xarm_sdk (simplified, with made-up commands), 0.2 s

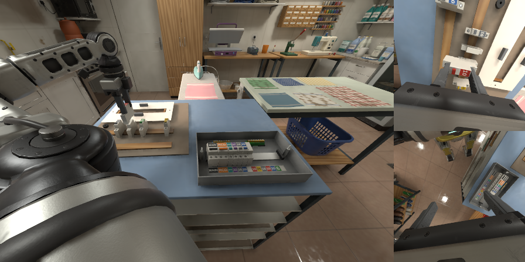R 279 -42 443, 0 0 -100, 0 100 0, 110. L 198 595 172, 0 1 -100, 63 78 0, 43. Base. Head 48 39. Camera 97 64 426, 52 58 -63, 74 -67 0
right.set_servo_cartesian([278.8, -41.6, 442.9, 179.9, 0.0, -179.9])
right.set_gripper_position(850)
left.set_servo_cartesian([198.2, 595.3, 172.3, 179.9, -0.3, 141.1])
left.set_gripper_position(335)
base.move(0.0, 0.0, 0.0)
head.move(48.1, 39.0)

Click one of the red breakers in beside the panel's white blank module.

right.set_servo_cartesian([278.8, -41.8, 442.9, 179.9, 0.0, -180.0])
left.set_servo_cartesian([229.5, 550.5, 174.5, 180.1, 0.0, 141.1])
left.set_gripper_position(263)
base.move(-0.1, 0.0, 0.0)
head.move(48.1, 38.9)
